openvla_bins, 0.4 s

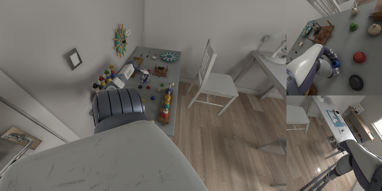R 517 -1 261, 0 67 75, 94 -25 22, 96, tips 15 -12 123, 21 106 124, 4 106 125, -13 107 122, -28 104 102. L 11 -133 974, 0 66 75, -80 44 -40, 20, tips 15 -28 125, 24 -62 126, 7 -64 125, -10 -40 66, -21 -39 59. Base. Head 71 48. Camera 1435, 0 -67 -75

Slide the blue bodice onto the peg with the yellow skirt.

128 128 128 128 128 128 255 128 128 128 128 128 128 128 128 128 128 128 128 128 128 128 130 124 119 128 128 128 9 128 122 126 127 131 127 128 132 128 128 128 126 128 128 126 128 128 128 128 128
